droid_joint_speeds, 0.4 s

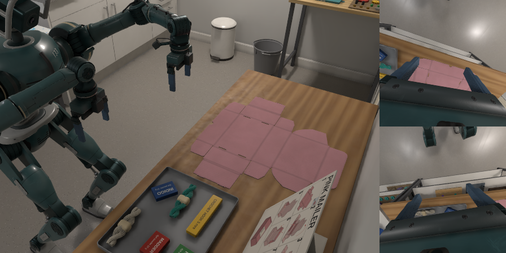R joints 108 34 -87 107 -71 98 -106, 403 -107 994, 0 0 -100, 0 100 0, 110. L joints 117 34 -105 72 111 -98 36, 541 228 1022, 0 0 -100, 0 100 0, 110. Torso joints 292. Base. Camera 1054 -736 1682, -34 70 -63, 90 44 0

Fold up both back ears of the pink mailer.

[0.00, 0.00, 0.00, 0.00, 0.00, 0.00, 0.00, 0.00, 0.00, 0.00, 0.00, 0.00, 0.00, 0.00, 0.00, 0.00, 0.000, 0.117, 0.163, -0.044]
